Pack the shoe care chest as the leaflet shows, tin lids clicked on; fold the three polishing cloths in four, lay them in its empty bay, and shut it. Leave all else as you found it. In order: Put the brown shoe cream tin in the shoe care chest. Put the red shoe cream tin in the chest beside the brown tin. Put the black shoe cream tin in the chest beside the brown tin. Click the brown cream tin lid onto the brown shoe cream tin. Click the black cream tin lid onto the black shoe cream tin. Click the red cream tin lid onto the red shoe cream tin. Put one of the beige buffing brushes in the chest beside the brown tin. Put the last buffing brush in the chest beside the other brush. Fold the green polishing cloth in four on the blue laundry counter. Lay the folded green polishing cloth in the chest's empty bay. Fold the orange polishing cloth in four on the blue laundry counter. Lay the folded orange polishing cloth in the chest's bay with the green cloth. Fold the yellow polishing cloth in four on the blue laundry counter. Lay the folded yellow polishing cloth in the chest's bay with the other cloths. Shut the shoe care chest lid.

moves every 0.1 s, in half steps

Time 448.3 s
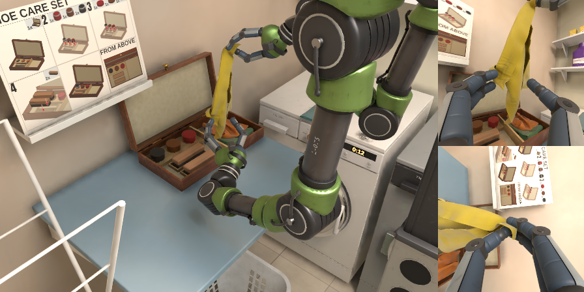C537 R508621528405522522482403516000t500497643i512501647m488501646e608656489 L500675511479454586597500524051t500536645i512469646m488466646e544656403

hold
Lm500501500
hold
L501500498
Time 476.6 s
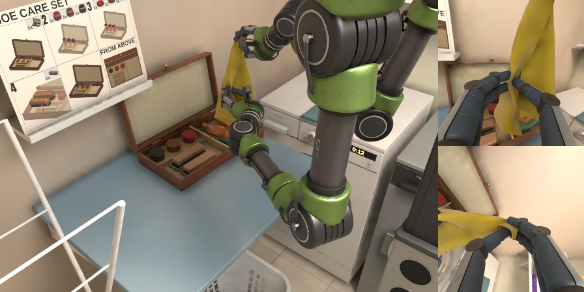C537 R514621540449522583498403524000t500497643i512501647m488501646e600654487 L507659533460495591591500541001t500510645i512493646m488491647e548656396

hold
hold
hold
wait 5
Lt500505500i500494501m500495500
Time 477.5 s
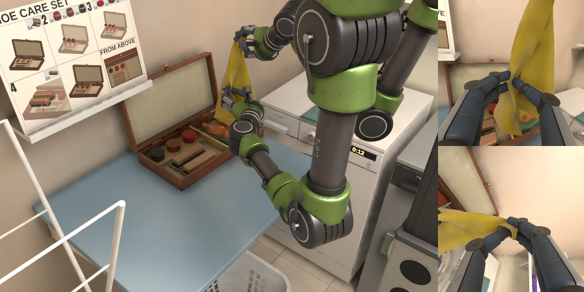C537 R514621540449522583498403524000t500497643i512501647m488501646e600654487 L507659533460495591591500541001t500510645i512493646m488491647e548656396

Lt500515500i500484501m500485500
Lt500521500i500478500m500479500
Li500481500m500482500
Lt500510500
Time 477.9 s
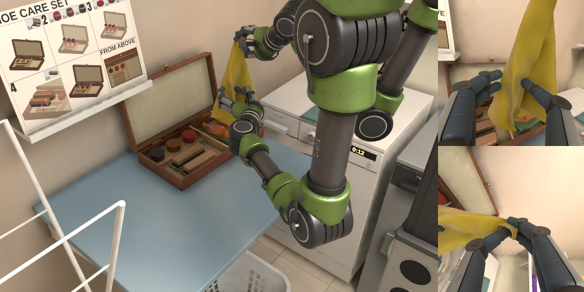C537 R514621540449522583498403524000t500497643i512501647m488501646e600654487 L507659533460495591591500541037t500528646i512474647m488474647e548656396

Li500495500
hold
hold
hold
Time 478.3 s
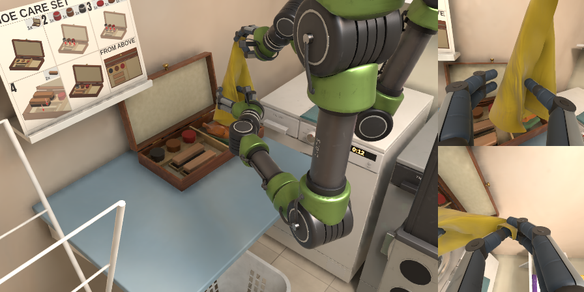C537 R514621540449522583498403524000t500497643i512501647m488501646e600654487 L507659533460495591591500541045t500532646i512469647m488469647e548656396

hold
hold
hold
L503500495
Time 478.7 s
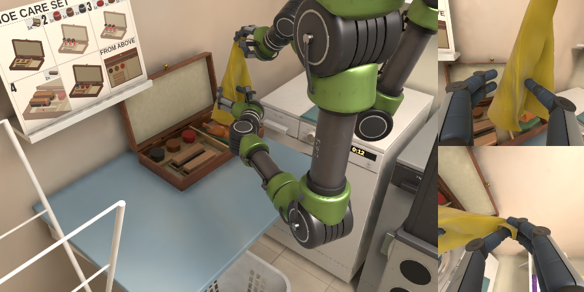C537 R514621540449522583498403524000t500497643i512501647m488501646e600654487 L507659533460495591591500541045t500532646i512469647m488469647e548656396

L506502490
L508504482
L512506474
L515510468
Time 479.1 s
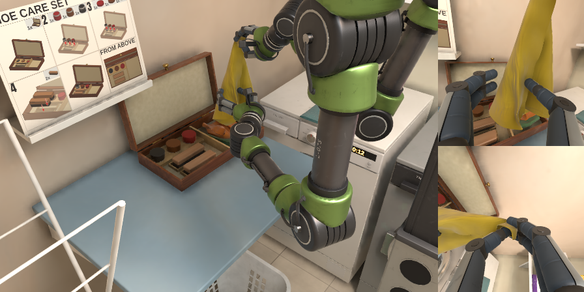C537 R514621540449522583498403524000t500497643i512501647m488501646e600654487 L508660531460495591591500541045t500532646i512469647m488469647e549656394

L516512465502500500500
L517518461504502501500
L519524458509502504500
L520536454516506506500
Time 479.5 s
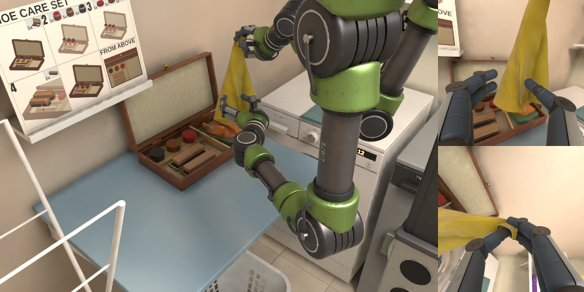C537 R514621540449522583498403524000t500497643i512501647m488501646e600654487 L510663525460493591592500540045t500532646i512469647m488469647e551655388

L522542454522506507500
L519546452527508508500
L518548455527508510500
L515554461529508511500
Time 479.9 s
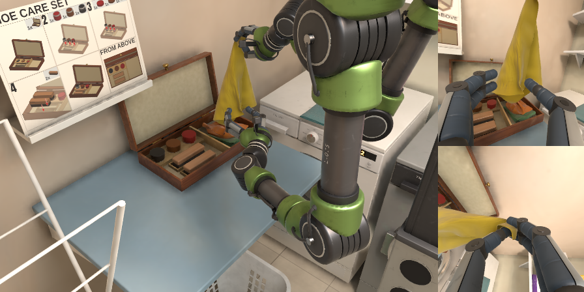C537 R514621540449522583498403524000t500497643i512501647m488501646e600654487 L514670517465479591593499536046t500532646i512469647m488469647e553655386

L513560468531508511500
L510564475531508511500
L508564480531508511500
L506552484525506510500
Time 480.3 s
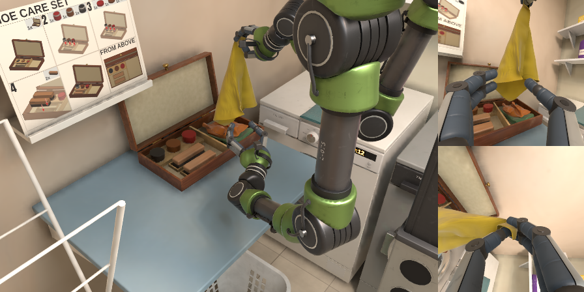C537 R514621540449522583498403525000t500497643i512501647m488501646e600654487 L516680513471461587595499531046t500532646i512469647m488469647e549656394

L504536489518504508500
L503520493509502504500
hold
hold
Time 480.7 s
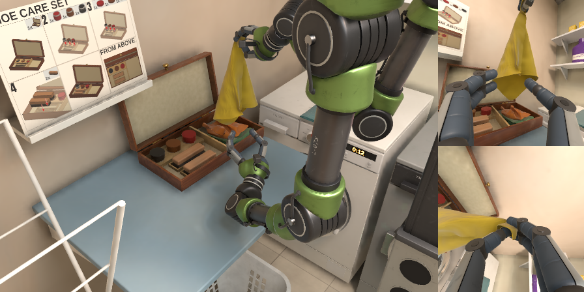C537 R514621540449522583498403525000t500497643i512501647m488501646e600654487 L516685511474453584596500529046t500532646i512469647m488469647e546656401

hold
hold
hold
hold
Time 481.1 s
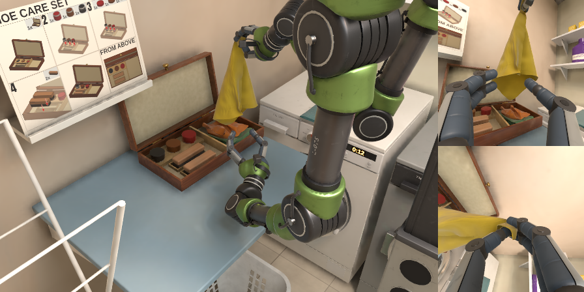C537 R514621540449522583498403524000t500497643i512501647m488501646e600654487 L516685511474453584596500529046t500532646i512469647m488469647e546656401

hold
hold
hold
hold
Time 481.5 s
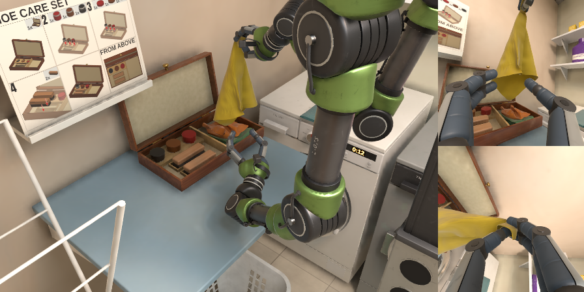C537 R514621540449522583498403524000t500497643i512501647m488501646e600654487 L516685511474453584596500529046t500532646i512469647m488469647e546656401

hold
hold
hold
hold
L503496503500498500500
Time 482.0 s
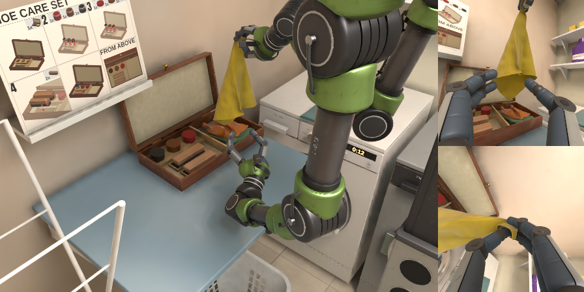C537 R514621540449522583498403524000t500497643i512501647m488501646e600654487 L516685511474453584596500529046t500532646i512469647m488469647e546656401

L504492509498496499500
L506486523496490499500
L506482535493484497500
L508476543491480498500
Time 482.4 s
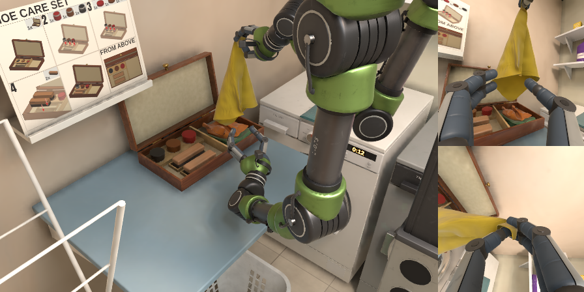C537 R514621540449522583498403524000t500497643i512501647m488501646e600654487 L516684515470455584594500534046t500532646i512469647m488469647e546656400

L509476547491480496500
L507476548491480496500
L505476546491482496500
L500478541493486497500
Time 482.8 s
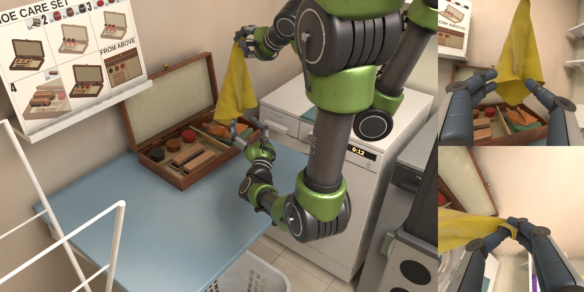C537 R514621540449522583498403524000t500497643i512501647m488501646e600654487 L517680523459460582589500545046t500532646i512469647m488469647e546656399

L496480536496492499500
L490484529498496499500
L488486526
L487488524
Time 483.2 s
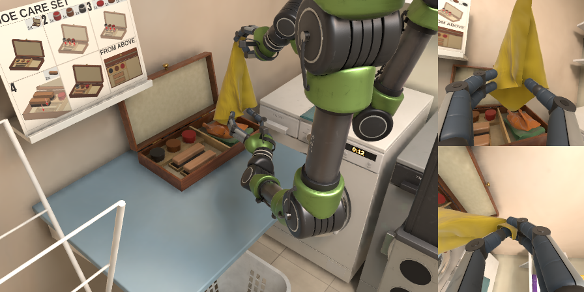C537 R514621540449522583498403524000t500497643i512501647m488501646e600654487 L515677528455462581588500548046t500532646i512469647m488469647e546656402

L489488523
L492490518
L495492512
L497496505
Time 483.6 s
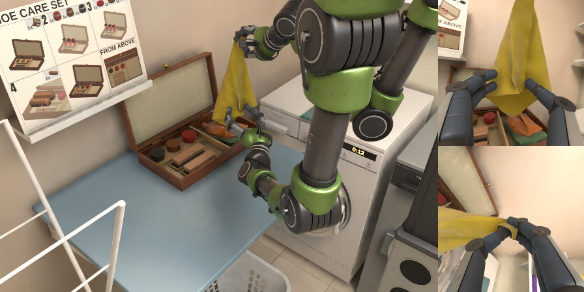C537 R514621540449522583498403525000t500497643i512501647m488501646e600654487 L513676532455462581588500548046t500532646i512469647m488469647e545656405

hold
hold
L502498500
hold
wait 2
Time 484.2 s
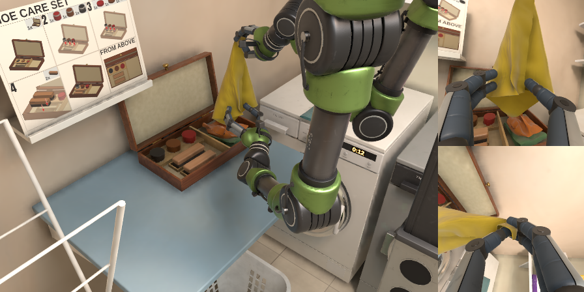C537 R514621540449522583498403524000t500497643i512501647m488501646e600654487 L513675532455463581588500548046t500532646i512469647m488469647e545656405

hold
hold
hold
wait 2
Lt500495500i500505500m500505500
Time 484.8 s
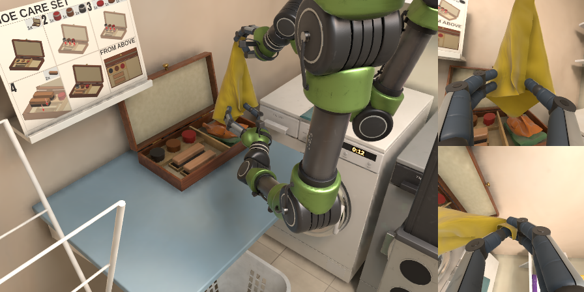C537 R514621540449522583498403524000t500497643i512501647m488501646e600654487 L513675532455462581588500548045t500532646i512469647m488469647e545656405

hold
Lt500495500i500505500m500505500
Lt500495500i500505500m500505500
Lt500495500i500505500m500505500
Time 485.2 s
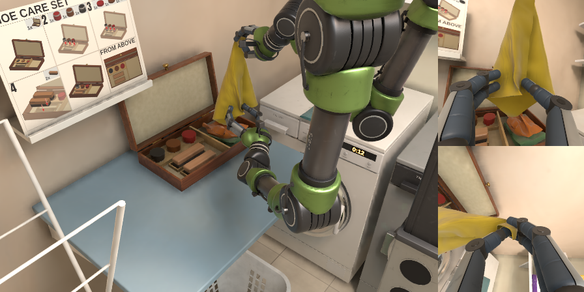C537 R514621540449522583498403524000t500497643i512501647m488501646e600654487 L513675532455462581588500548033t500525646i512475647m488475647e545656405

Lt500495500i500505500m500505500
Lt500495500i500505500m500505500
Lt500495500i500505500m500505500
Lt500495500i500505500m500505500
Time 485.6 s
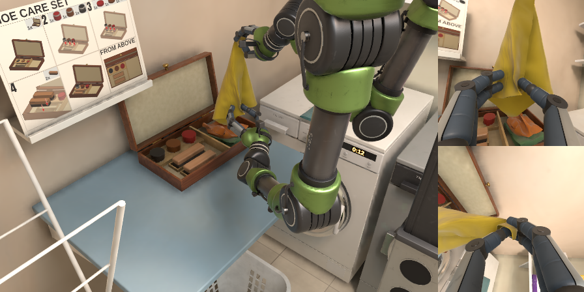C537 R514621540449522583498403524000t500497643i512501647m488501646e600654487 L513675532455462581588500548021t500519646i512481647m488481647e545656405

Lt500495500i500505500m500505500
Lt500495500i500505500m500505500
Lt500495500i500505500m500505500
Lt500495500i500505500m500505500
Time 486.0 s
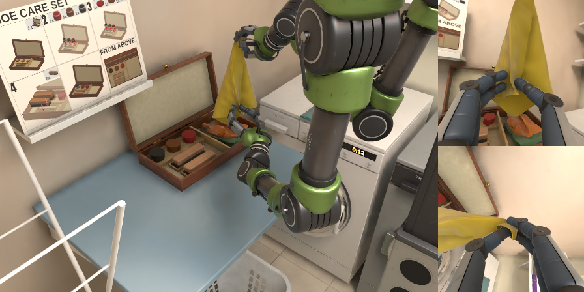C537 R514621540449522583498403524000t500497643i512501647m488501646e600654487 L513675532455462581588500548010t500514646i512487647m488486647e545656405

Lt500497499i500503499m500502499
Lt500491496i500507497m500507497
Lt500486493i500511495m500511495
Lt500486494i500511496m500511496
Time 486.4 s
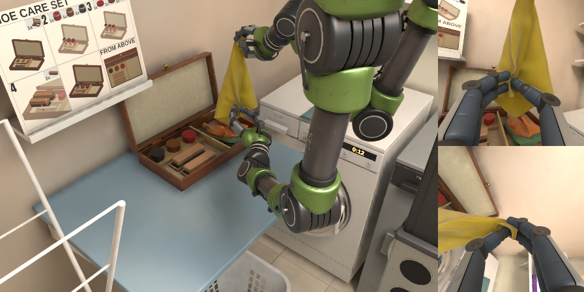C537 R514621540449522583498403524000t500497643i512501647m488501646e600654487 L513675532455462581588500548000t500508643i512491645m488491645e545656405

hold
Li500510496
hold
Lt500489495i500510496
Lt500490496i500509497m500507498
Lt500491496m500506498
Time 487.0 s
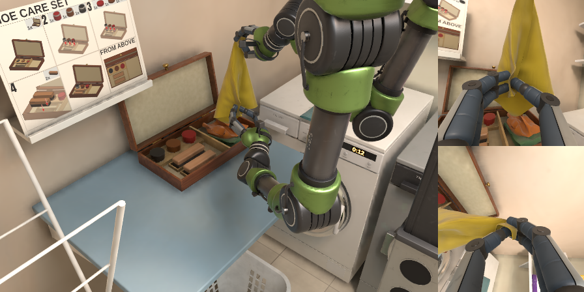C537 R514621540449522583498403524000t500497643i512501647m488501646e600654487 L513675532455462581588500548000t500508644i512490646m488492645e545656405

Lt500492496i500508497
Lt500493497i500507497m500505498
Lt500494498i500506498m500504499
Lt500496498i500505498m500503499
Lt500496499i500504499
Lt500497499i500503499m500502499
Lt500498499
Lt500499500i500502500m500501500
hold
Lt500500501i500501500m500499500
Lt500505500i500495500m500495500
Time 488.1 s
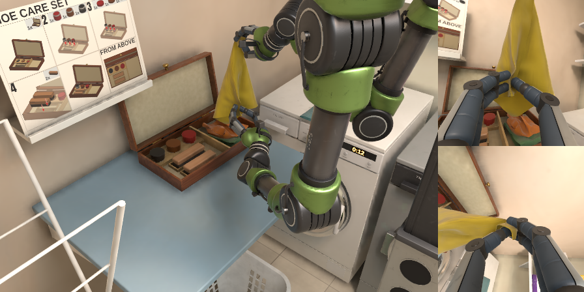C537 R514621540449522583498403524000t500497643i512501647m488501646e600654487 L513675532455462581588500548000t500509645i512491647m488491646e545656405

Lt500516501i500485501m500485501
Lt500522500i500479500m500480500
Lt500519500i500482500m500482500
Lm500489500
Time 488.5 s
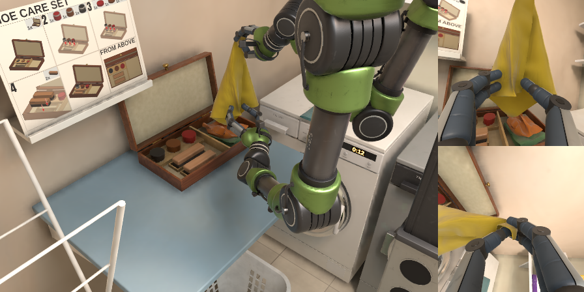C537 R514621540449522583498403524000t500497643i512501647m488501646e600654487 L513675532455462581588500548037t500528646i512474647m488474646e545656405

hold
hold
hold
hold
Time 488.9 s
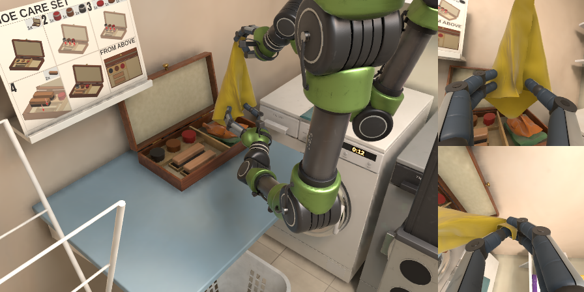C537 R514621540449522583498403524000t500497643i512501647m488501646e600654487 L513675532455462581588500548046t500532645i512469647m488469647e545656405

hold
L503500497
L503500495
L504502493
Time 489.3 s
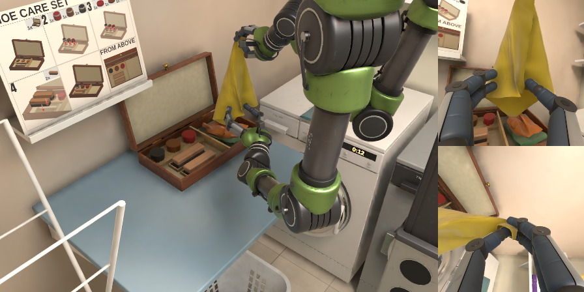C537 R514621540449522583498403524000t500497643i512501647m488501646e600654487 L513676532455462581588500548046t500532645i512469647m488469647e545656405

L505502488
L509504486
L510506483
L510506483
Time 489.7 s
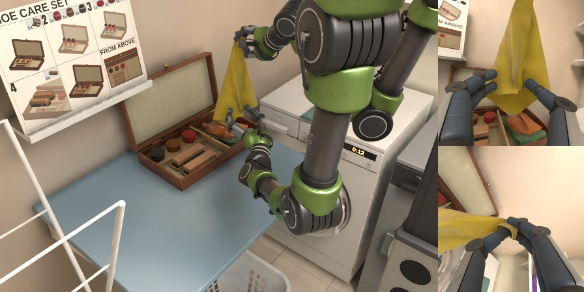C537 R514621540449522583498403524000t500497643i512501647m488501646e600654487 L514676530455462581588500548046t500532645i512469647m488469647e545656403

L509506486
L507504486
L507504488
L507502488
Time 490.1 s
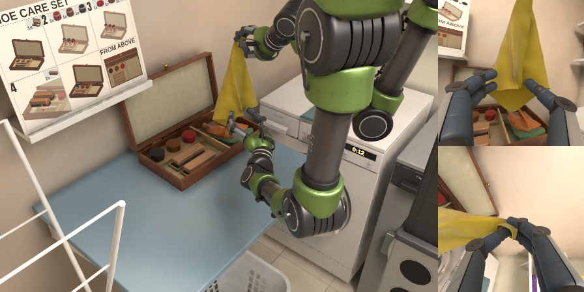C537 R514621540449522583498403524000t500497643i512501647m488501646e600654487 L515677528455463581588500548046t500532645i512469647m488469647e546656402

L506502490
hold
hold
hold
L500498502500500502500t500497500i500503500m500503500
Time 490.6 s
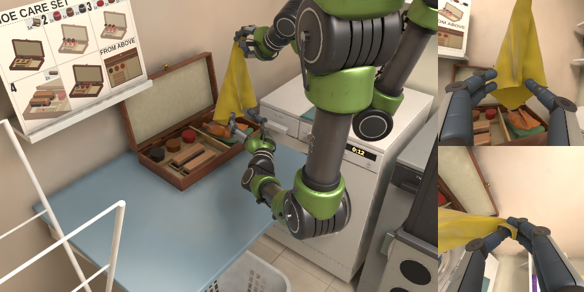C537 R514621540449522583498403524000t500497643i512501647m488501646e600654487 L516678527455462581588500548046t500532645i512469647m488469647e546656401

L501498504503500503500t500496500
L498496509508500506500t500497500
L496494511512502507500t500495499i500505499m500504499
L493492514514502507500t500500501i500501500m500501500
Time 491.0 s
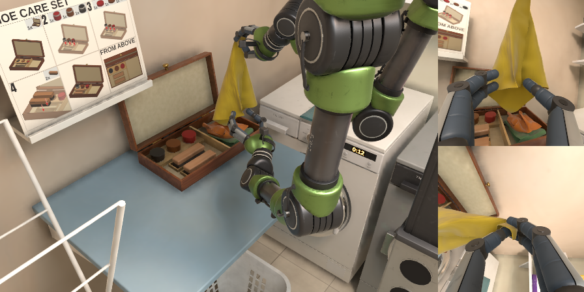C537 R514621540449522583498403524000t500497643i512501647m488501646e600654487 L516677528457459580588501548039t500529645i512472647m488472646e545656404

L493492514516502506500t500501500
L495494512514502507500
L497496507i500499500m500499500
L499496502505500503500
